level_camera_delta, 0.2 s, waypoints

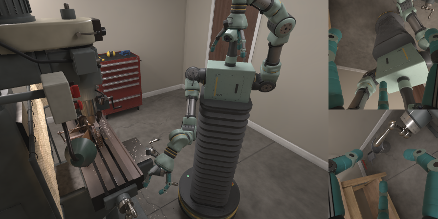R -54 725 584, -51 66 -55, 45 75 49, 79, tips 0 -47 146, 41 24 147, -41 24 146. L 302 205 895, 0 100 0, -97 0 22, 142, tips 0 82 147, 71 -41 147, -71 -41 147. Camera 1750, 0 50 87, 100 0 0

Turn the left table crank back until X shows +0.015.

done
